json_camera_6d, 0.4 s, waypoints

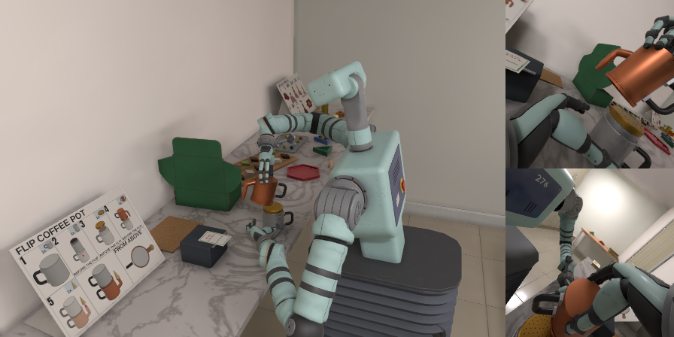R 52 35 1450, 7 99 13, -31 14 -94, 68, tips 12 -2 105, 18 79 107, 3 79 106. L 48 193 1467, 44 -22 87, 90 16 -41, 81, tips 13 14 102, 18 -89 104, 4 -93 104. Base. Camera 832, -3 -91 -40
{"right": {"position": [0.052, 0.035, 1.450], "rotation": [0.950, -0.022, -0.312, -0.306, 0.144, -0.941], "gripper": 0.068, "thumb": [0.012, -0.002, 0.105], "index": [0.018, 0.079, 0.107], "middle": [0.003, 0.079, 0.106]}, "left": {"position": [0.048, 0.193, 1.467], "rotation": [0.047, -0.963, -0.264, 0.896, 0.158, -0.414], "gripper": 0.081, "thumb": [0.013, 0.014, 0.102], "index": [0.018, -0.089, 0.104], "middle": [0.004, -0.093, 0.104]}, "base": [0.000, 0.000, 0.000]}

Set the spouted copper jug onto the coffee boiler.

{"right": {"position": [0.069, 0.033, 1.457], "rotation": [0.979, 0.036, -0.203, -0.200, 0.397, -0.896], "gripper": 0.054, "thumb": [0.013, 0.024, 0.106], "index": [0.015, 0.067, 0.108], "middle": [0.005, 0.065, 0.105]}, "left": {"position": [0.048, 0.193, 1.466], "rotation": [0.047, -0.963, -0.264, 0.897, 0.158, -0.414], "gripper": 0.081, "thumb": [0.013, 0.013, 0.102], "index": [0.018, -0.092, 0.102], "middle": [0.004, -0.093, 0.104]}, "base": [0.000, 0.000, 0.000]}
